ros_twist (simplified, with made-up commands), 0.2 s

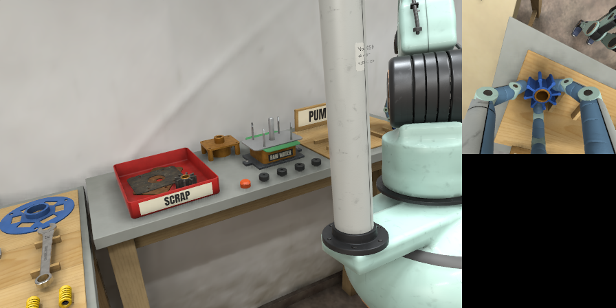R 352 -394 26, -1 0 -100, 11 99 0, 36, tips 0 -29 147, 27 14 147, -16 8 148. Base. Camera -411 515 408, 86 -35 -38, -41 -91 -9

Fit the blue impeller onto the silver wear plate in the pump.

twist: {linear: {x: 0.000, y: 0.000, z: 0.000}, angular: {x: 0.00, y: 0.00, z: 0.00}}
gripper: {position: 0.005}
thumb: {thumb_x: 0.000, thumb_y: 0.045, thumb_z: -0.018}
index: {index_x: -0.056, index_y: -0.033, index_z: -0.025}
middle: {middle_x: 0.055, middle_y: -0.033, middle_z: -0.034}
cmd_vel: {linear: {x: 0.000, y: 0.000}, angular: {z: 0.00}}
